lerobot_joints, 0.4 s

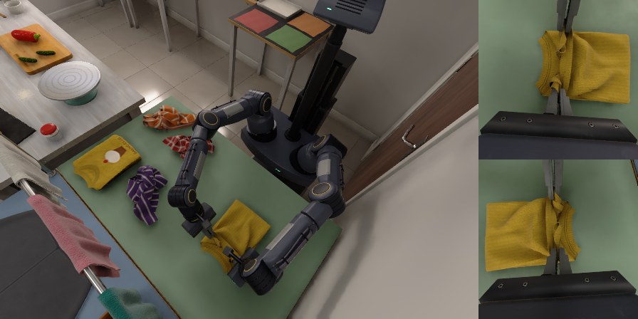R joints -3 74 53 36 -42 79 -60, 651 53 867, -1 49 -87, 100 0 -1, 4. L joints 8 62 22 33 -19 91 -85, 652 191 865, -8 -34 -94, -100 1 8, 3. Torso joints 398. Base. Camera 770 219 1747, -43 -29 -86, -65 75 7
{"right_j1.pos": -2.8, "right_j2.pos": 73.7, "right_j3.pos": 52.8, "right_j4.pos": 36.1, "right_j5.pos": -42.0, "right_j6.pos": 79.0, "right_j7.pos": -60.2, "right_grip.pos": 4, "left_j1.pos": 7.6, "left_j2.pos": 62.0, "left_j3.pos": 22.0, "left_j4.pos": 33.1, "left_j5.pos": -19.4, "left_j6.pos": 91.4, "left_j7.pos": -84.6, "left_grip.pos": 3, "t1.pos": 397.9, "forward.pos": 0.0, "left.pos": 0.0, "turn_left.pos": 0.0}

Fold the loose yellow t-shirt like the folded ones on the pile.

{"right_j1.pos": -2.5, "right_j2.pos": 76.0, "right_j3.pos": 52.3, "right_j4.pos": 34.5, "right_j5.pos": -42.2, "right_j6.pos": 77.1, "right_j7.pos": -62.4, "right_grip.pos": 2, "left_j1.pos": 7.7, "left_j2.pos": 65.2, "left_j3.pos": 21.8, "left_j4.pos": 30.3, "left_j5.pos": -19.6, "left_j6.pos": 90.2, "left_j7.pos": -85.9, "left_grip.pos": 3, "t1.pos": 397.9, "forward.pos": 0.0, "left.pos": 0.0, "turn_left.pos": 0.0}
